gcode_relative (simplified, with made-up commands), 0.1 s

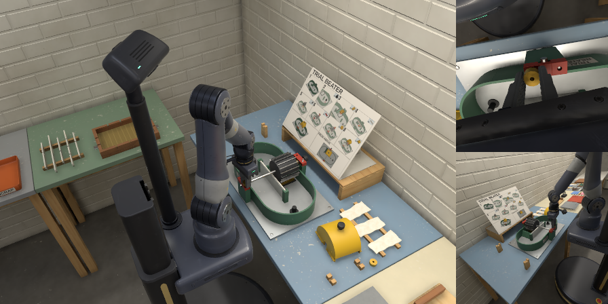R 266 162 124, 0 0 -100, -13 99 0, 23. Base. Camera -169 -756 1212, 28 69 -67, 90 -44 -7

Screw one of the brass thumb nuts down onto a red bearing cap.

G91 G1 X0.0 Y0.2 Z0.9 A0.1 B-0.1 C-12.1 S0.0
